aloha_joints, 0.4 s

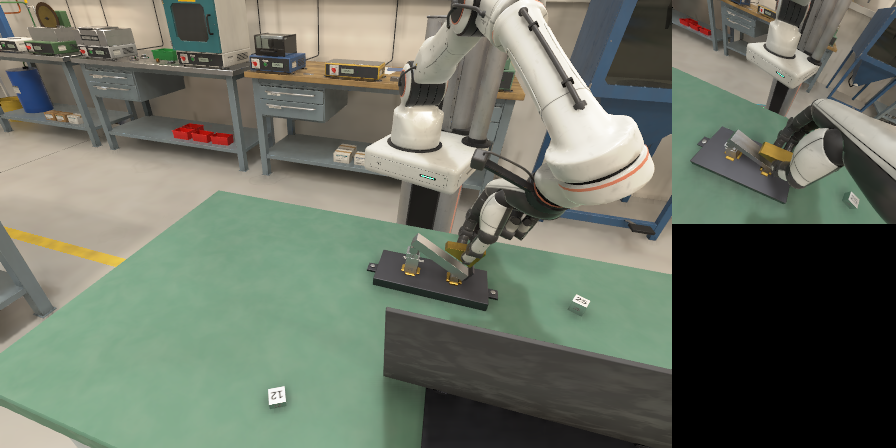R joints -40 50 66 -45 130 161, 484 319 97, 9 -25 -96, -96 -29 -1, 19, tips 22 45 176, 34 85 178, 9 86 178, -14 61 79, -31 60 72. Torso joints 582. Base. Camera 1060 419 494, -68 -49 -55, -59 81 1
[-0.701, 0.876, 1.143, -0.780, 2.268, 2.813, 0.14, 0.022, 0.045, 0.176, 0.034, 0.085, 0.178, 0.009, 0.086, 0.178, -0.014, 0.061, 0.079, -0.031, 0.060, 0.072, 0.582, 0.000, 0.000, 0.000]

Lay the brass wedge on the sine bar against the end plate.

[-0.699, 0.917, 1.098, -0.799, 2.295, 2.816, 0.03, 0.025, 0.068, 0.168, 0.032, 0.072, 0.174, 0.008, 0.075, 0.173, -0.014, 0.061, 0.079, -0.031, 0.060, 0.072, 0.582, 0.000, 0.000, 0.000]
